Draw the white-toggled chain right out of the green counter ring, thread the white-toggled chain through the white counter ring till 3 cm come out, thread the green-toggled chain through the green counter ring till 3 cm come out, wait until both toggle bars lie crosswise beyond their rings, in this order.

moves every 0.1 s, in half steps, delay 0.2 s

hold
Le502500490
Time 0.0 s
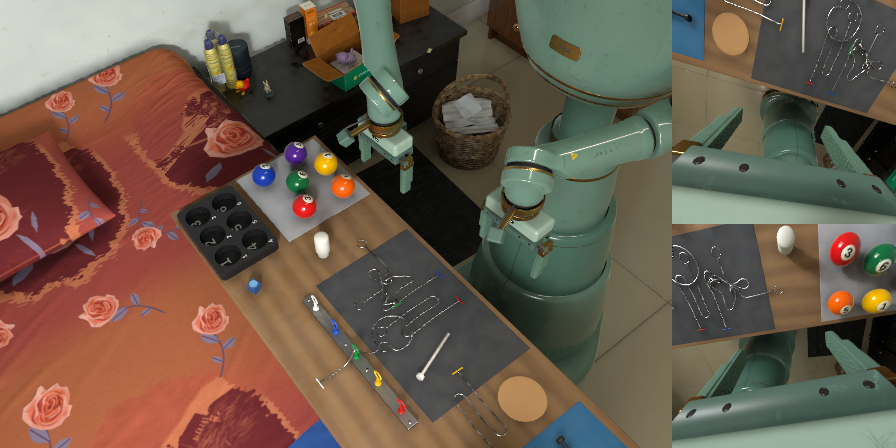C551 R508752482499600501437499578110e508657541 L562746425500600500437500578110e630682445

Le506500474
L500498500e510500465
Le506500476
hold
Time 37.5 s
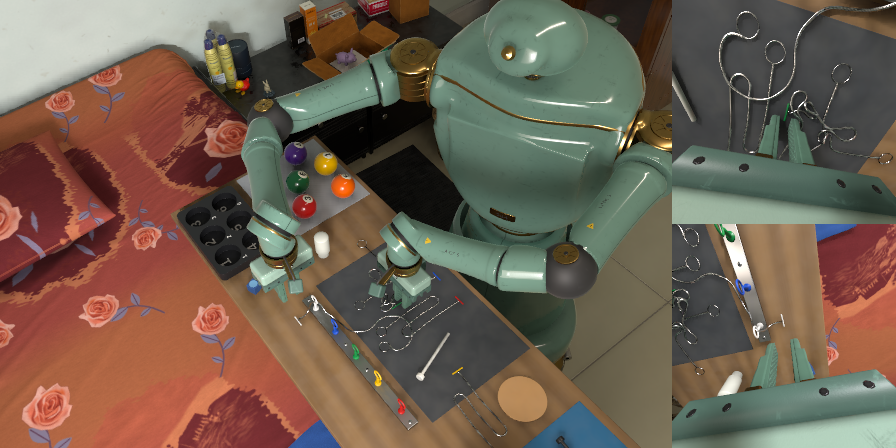C551 R457776426500600500418500442019e451727497 L515797431500600500440501580014e578725400

hold
L499502498
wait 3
L503496495
L507490489
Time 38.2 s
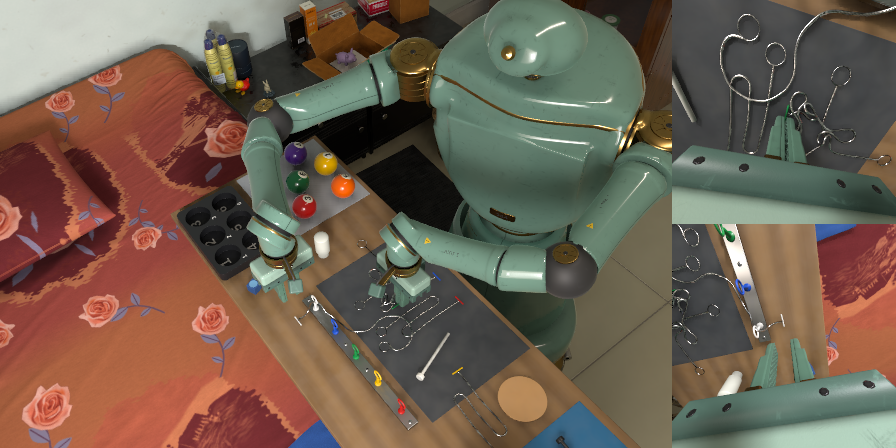C551 R457776426500600500418500442019e451727497 L515797431500600499439501580002e578725400

L507482484501502504500
L506474479502502509500
L499474474503502510500
L491478474503502513500
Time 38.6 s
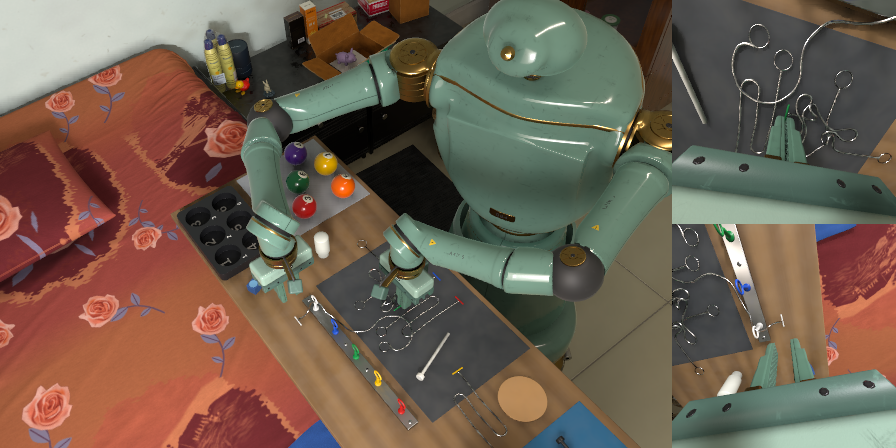C551 R457776426500600500418500442019e451727497 L516793427497600500440498580002e581723396

L484484475503502513500
L482490476502502512500
L487494485501502507500
L496498495
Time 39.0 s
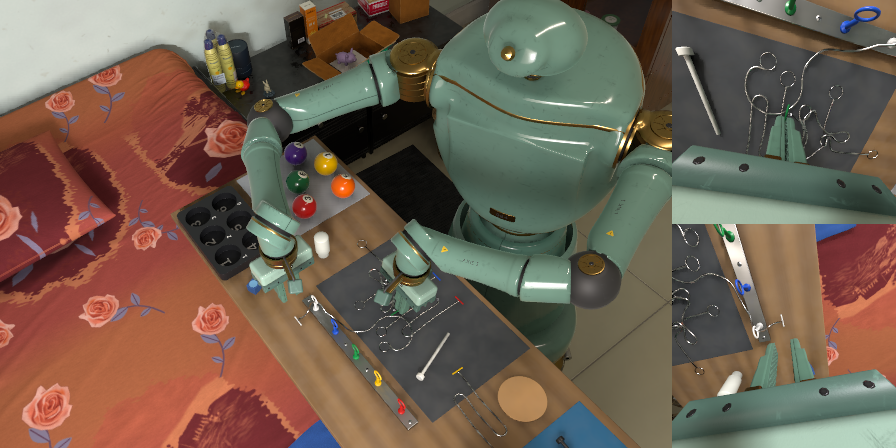C551 R457776426500600500418500442019e451727497 L513790422488599502442491581002e586724393

hold
hold
L500496500
R503500500502498499515 L499492498
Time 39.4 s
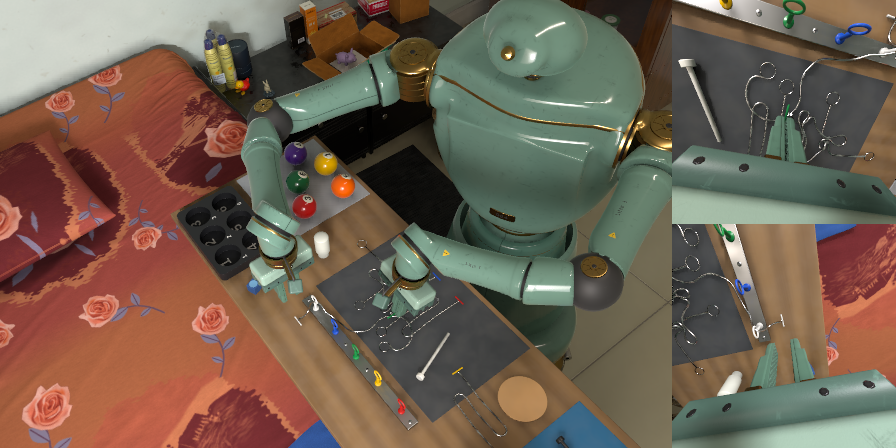C551 R457776426500600500418500442019e451727497 L512790421487599502443490581002e586724393

R505500493502492499500 L496488495500500503500
R508498485500484497500 L493486495
R513498478499476493500 L494486492501502504500
R516500473499468493500 L494486492501502507500
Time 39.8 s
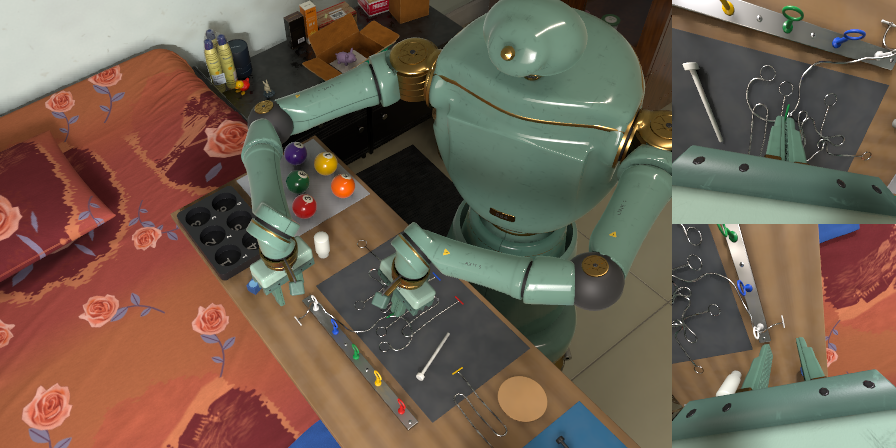C551 R458776424501600501422501437034e452727495 L511788420486599502443490581002e586723393

R518500469499464493500 L492490491502500509500
R518500469498464491500 L492492491502500509500
R519500470496466493500 L492492491501502507500
R521500472496464493500 L492494488499502508500
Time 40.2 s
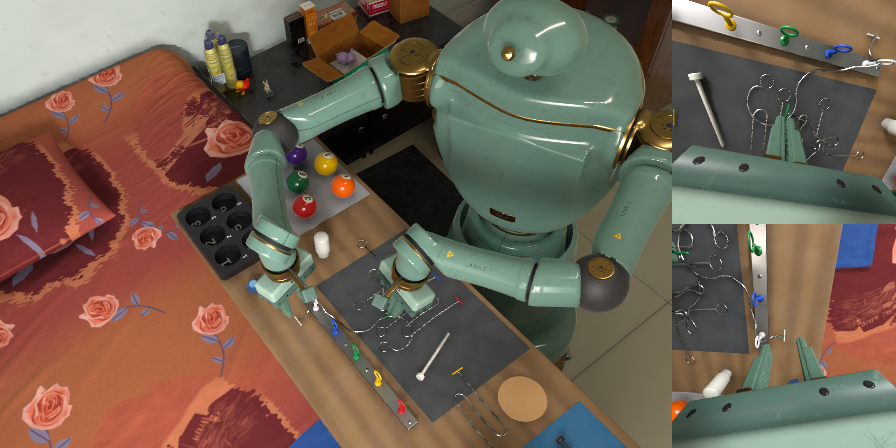C551 R462777416508600502444506417034e455729488 L509785418479598504444485582002e588724392

R521500472495464491500 L492496488501502510500
R521500472495466491500 L492498488502502509500
R521502475494466492500 L491500489501502507500
R520502478494464492500 L491500489501500507500
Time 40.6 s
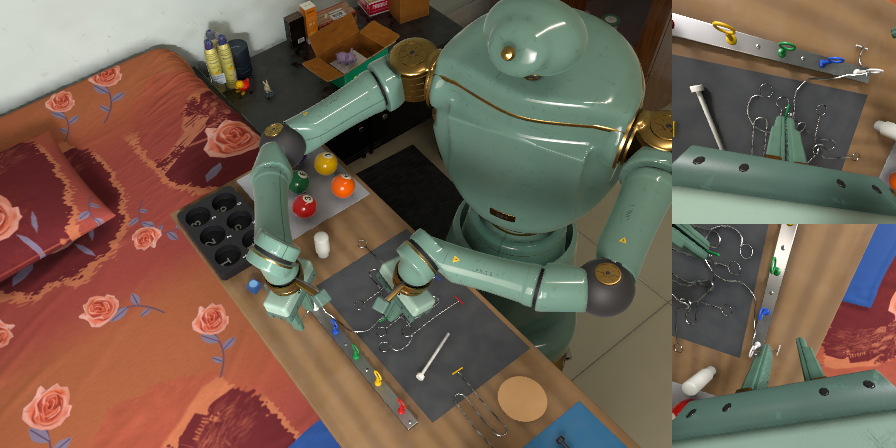C551 R466777411514599502466507406034e458731482 L507785415474596505447481582002e591725391

R520502478494464492500 L491502487501500507500
R522502476494466492500 L493504485501502510500
R522504476494466492500 L492504488501502510500
R522504479492466491500 L491504489501502507500
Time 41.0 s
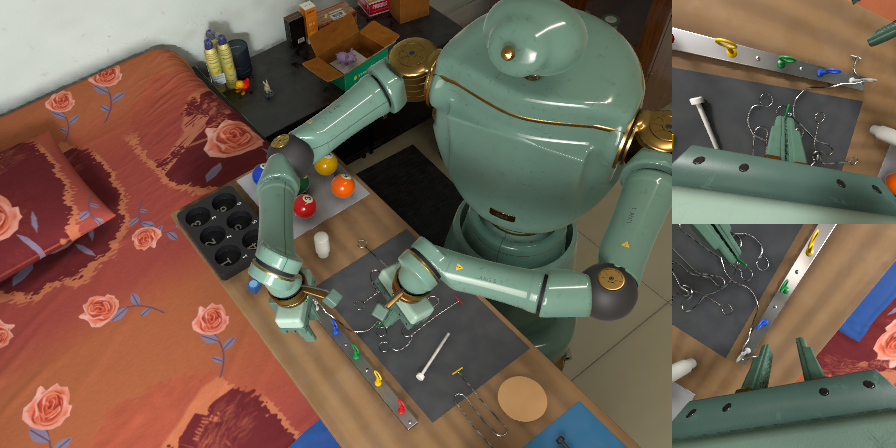C551 R470778405520598502493504400034e462733476 L505786412469595506449478583002e592728390

R520504480492466491500 L490504488501502507500
R519504482491466492500 L490506488501500507500
R520506483491466492500 L491506487501500507500
R520508486489466491500 L490506488499502508500
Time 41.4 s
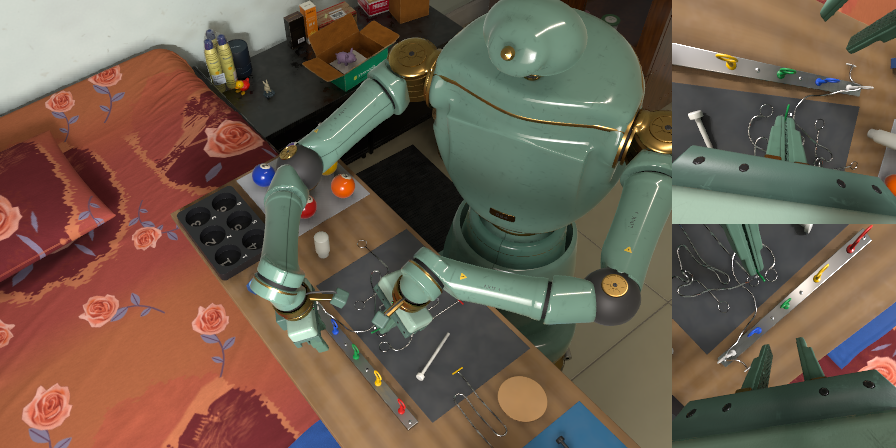C551 R475779401526597503520498402034e467735471 L503787410463593507451474583002e594731390

R518508487489466491500 L491506489501502510500
R518508487488468492500 L489506491501500507500
R518510490488468492500 L489506491501500504500
R515512493488468492500 L488506492501502504500
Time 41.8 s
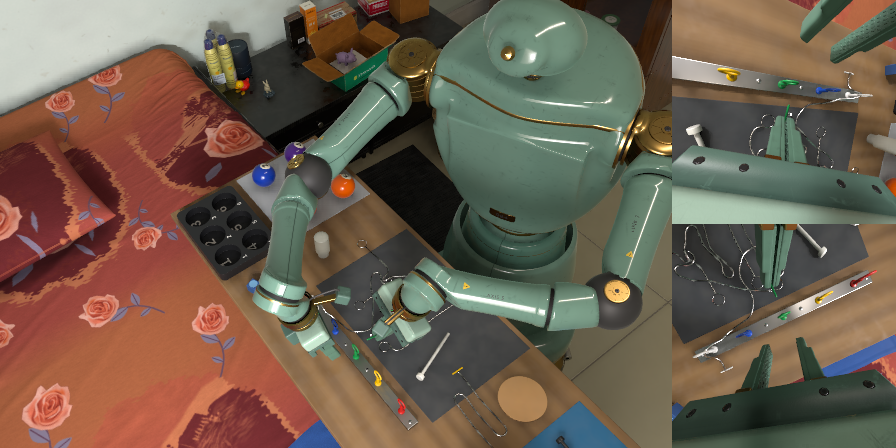C551 R479781397533594503547487413034e471737467 L500789407458590508453471583002e595734390

R513510494489472493500 L491504492
R513510497492478494500 L492502494
R513516500495486497500 L495502497
R513522502 L496502498
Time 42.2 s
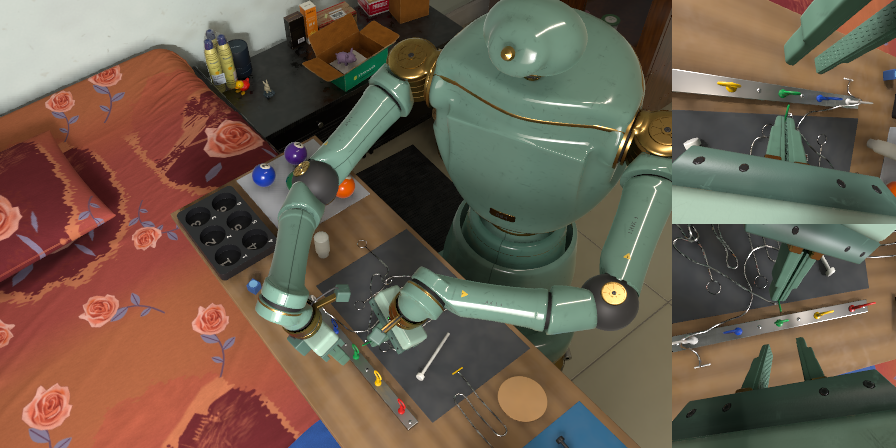C551 R482784396537593504561479424034e474739465 L498790405457590509454469584002e594735391

R508514501 L499500498
L500498500
R501498502
hold
